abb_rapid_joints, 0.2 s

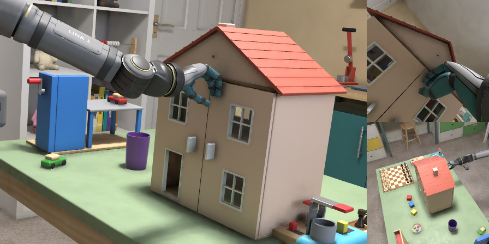R joints -1 81 62 68 -128 -31 54, 472 490 928, 0 75 -66, 4 66 75, 13, tips 13 26 105, 18 52 105, 4 53 105. Torso joints 533. Camera 1268 -304 1085, -73 66 -19, 66 75 10
MoveAbsJ [-0.7,80.9,61.5,68.4,-128.4,-31.1,54.1], vmax, fine, tool0;
g_MoveTo 13.4;
Set_thumb [12.9,26.5,104.7];
Set_index [17.9,52.3,105.4];
Set_middle [3.5,52.6,105.4];
Set_torso [532.6];

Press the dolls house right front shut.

MoveAbsJ [8.8,76.7,61.9,78.6,-127.3,-32.3,52.4], vmax, fine, tool0;
g_MoveTo 32.0;
Set_thumb [12.8,15.9,104.7];
Set_index [17.9,62.9,105.4];
Set_middle [3.6,67.6,105.9];
